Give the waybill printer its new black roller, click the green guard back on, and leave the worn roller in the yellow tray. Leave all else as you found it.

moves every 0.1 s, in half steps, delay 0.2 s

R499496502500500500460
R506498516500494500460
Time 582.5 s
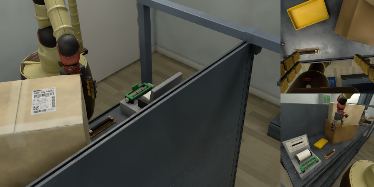C537 R427744562500600499428500431132e391621646

R519498535500484500460
R535500561500472500500
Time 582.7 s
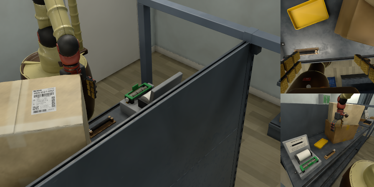C537 R427744562500600499428500431132e391621646

R550498581500460500460
R557502594500452500460
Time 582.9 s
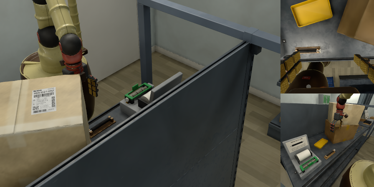C537 R430744566500600499433499426128e391621648

R560504597501446498460
R560506597503444499460
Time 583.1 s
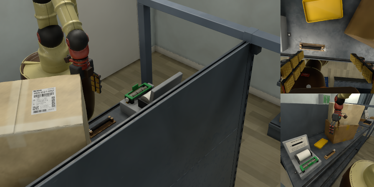C537 R436744575500600499446499416113e391620652

R558508596503442499460
R557512594503440499460
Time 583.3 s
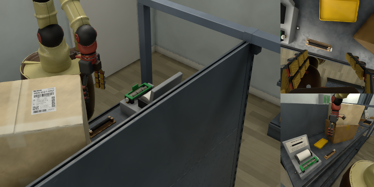C537 R443745586500600498464499407095e391619657

R555514595503440499460
R557516594503440499460
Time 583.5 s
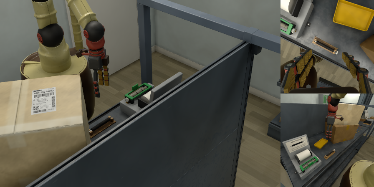C537 R449746596499600499484499401076e392618661

R557520594504440497468
R556524593504442497500
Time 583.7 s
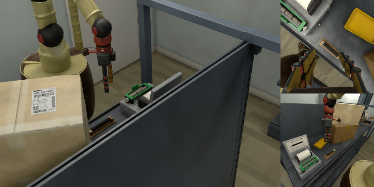C537 R455748606499600499506499400058e392618664

R554528592503444499500
R555532590503444499500
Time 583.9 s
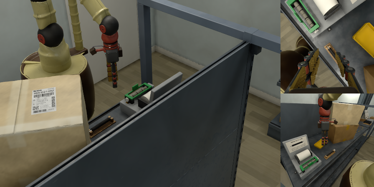C537 R464751618500600499533499406035e395619666

R553536589504446497500
R551540584504454497500
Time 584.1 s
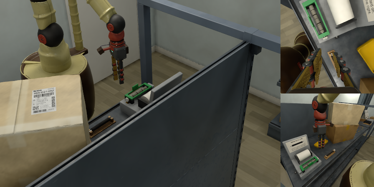C537 R468754625499600499547499412031e397619667

R545544577503464499500
R534542558503476499500
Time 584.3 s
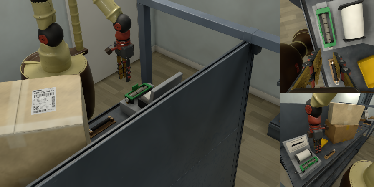C537 R474758635499600499563500422031e401620668

R520536536
R508522517
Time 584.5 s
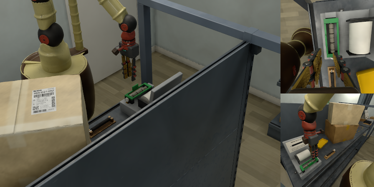C537 R480764644499600499572500431031e408623669

R499508506502500496500
hold
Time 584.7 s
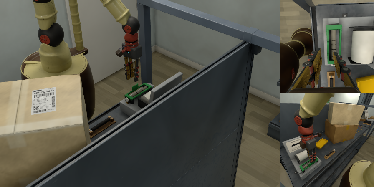C537 R481767646499600500573501432031e410624669

hold
hold
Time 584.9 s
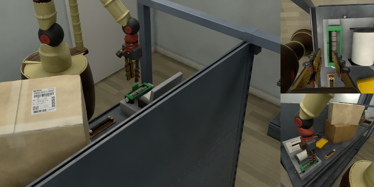C537 R481768646500600500573500432031e411624669

R500498500
hold
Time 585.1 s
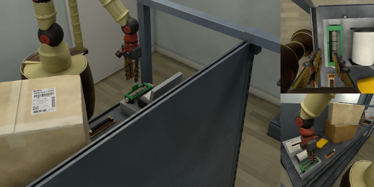C537 R481768646500600500573500432031e410624669

R498494499
hold
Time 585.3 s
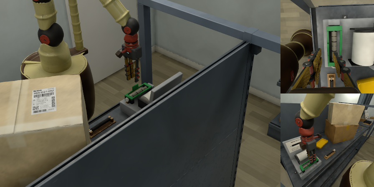C537 R481768646500600500573500432031e411624669

hold
hold
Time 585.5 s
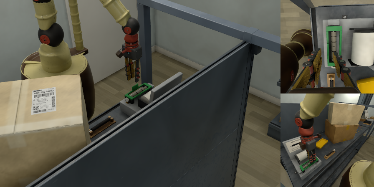C537 R482767646500600500573500432031e411624669

hold
R501518503
R505538504500502500500
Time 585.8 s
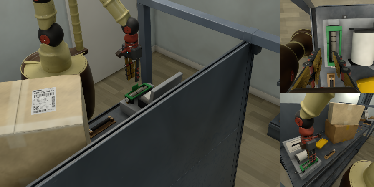C537 R481767646500600500573500432031e410624669

R505548504
R502542501500502500469
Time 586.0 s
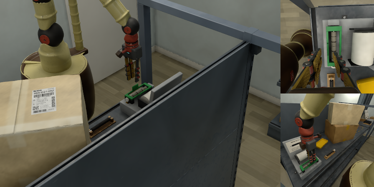C537 R482770646500600500573500432031e414626668

R497534501
R496528500
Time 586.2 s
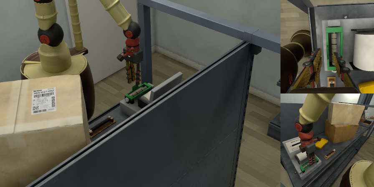C537 R483774647500600500573500431031e416627667

R496516500
hold
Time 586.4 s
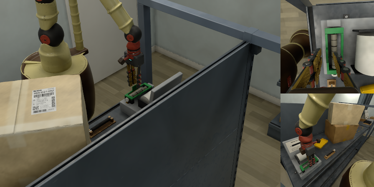C537 R483779647499600500572501431031e419629666

hold
hold
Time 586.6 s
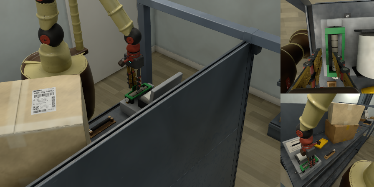C537 R483781647500600500572500431026e420630666

hold
hold
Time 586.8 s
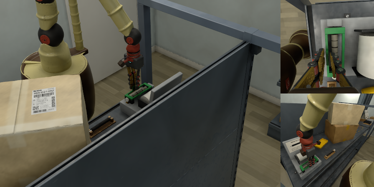C537 R483781647500600500572500431010e420630666

hold
hold
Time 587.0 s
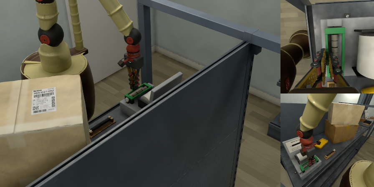C537 R483781647500600500572500431005e420630666

hold
hold
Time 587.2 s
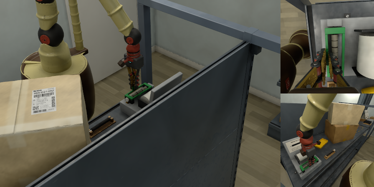C537 R483781647500600500572500431005e420630666

R496494500
hold
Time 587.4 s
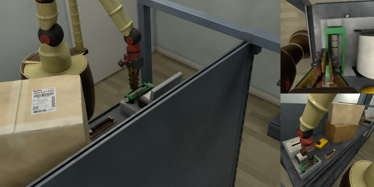C537 R483781647500600500572500431005e420630666

hold
R492476498
R485458490
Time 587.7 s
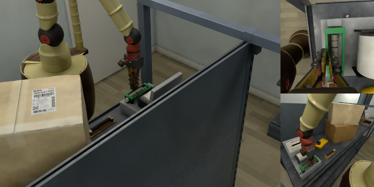C537 R483781647500600500572500431005e420630666

R466452468
R448462447500498500500
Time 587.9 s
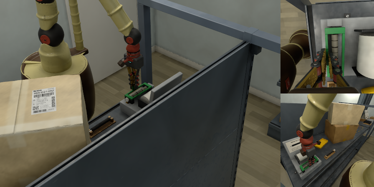C537 R483780647500600500572500431005e419629666

R436472430500496500500
R431478421
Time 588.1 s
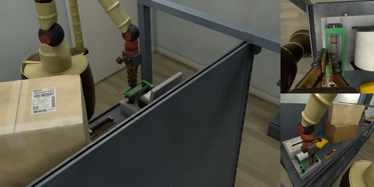C537 R480775644500600500572500431005e414626666

R431488416499496502500
R434496415499494502500
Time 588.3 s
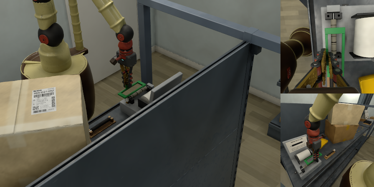C537 R473772637501600501573500432005e409625665

R440510412
R451524408497496501500
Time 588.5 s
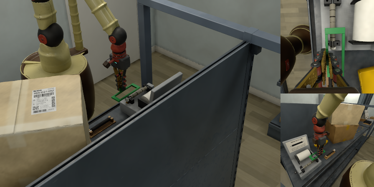C537 R466770628501600501574500433005e405624663

R460536406497494501500
R470544404
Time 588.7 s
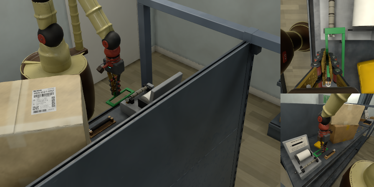C537 R460771618501600502575500434005e404624659

R478554407497496501500
R483562414497496501500
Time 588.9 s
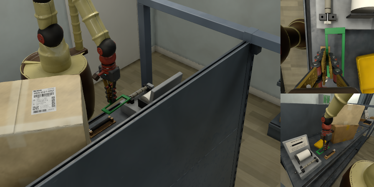C537 R456775608501600502576500436005e405626653

R486568427496496500500
R488568441496496500500
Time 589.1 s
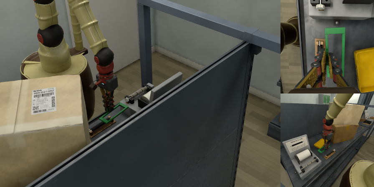C537 R454781598500600502577501436005e408630645

R489558466
R496544485
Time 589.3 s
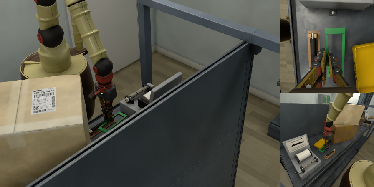C537 R453788590500600501578501438005e412635638

R497530496
R497522501500500500516
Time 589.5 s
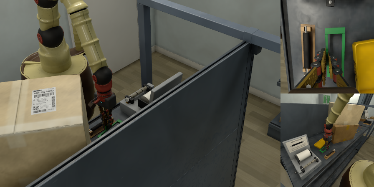C537 R452795586500600501579501438005e414639632

R499510502
hold
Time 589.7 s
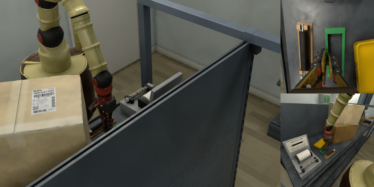C537 R452799585500600500579500438005e416642630

R498498499
hold
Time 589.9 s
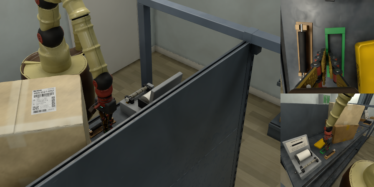C537 R452800585500600501579501438005e416643629

hold
hold
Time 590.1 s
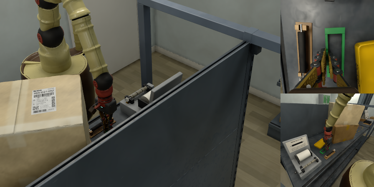C537 R452800585500600500579501438007e416643629

hold
hold
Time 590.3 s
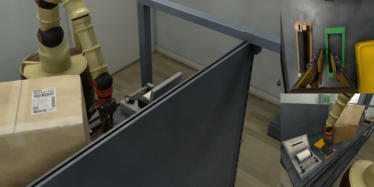C537 R452800585500600500579501438022e416643629

hold
R497478501
R498460504
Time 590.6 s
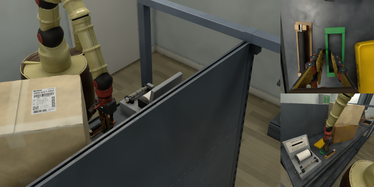C537 R452800585500600500579501438022e416643629

R503442517
R509436537500500500519
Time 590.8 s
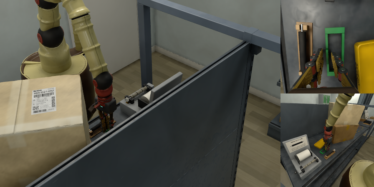C537 R452798585500600500579500438022e416642630

R519432558500502500500
R526436576500504500500
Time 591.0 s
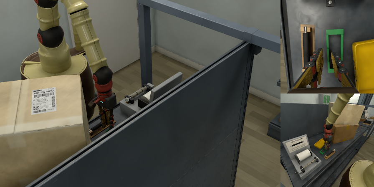C537 R453792587500600500579500438022e414639633

R532444586500504500500
R537450590502504501500
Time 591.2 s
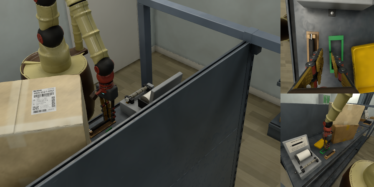C537 R456783596500600499578500437022e410632644

R541456590502504501500
R545460588503504499500
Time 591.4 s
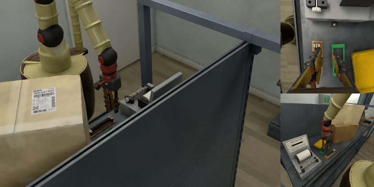C537 R459779604500600499577499436030e410630647

R549466588503506499500
R555474586503506499500
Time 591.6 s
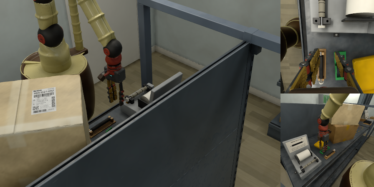C537 R464775613500600499576500435041e409627654

R560488584503504499500
R564500579503504499500
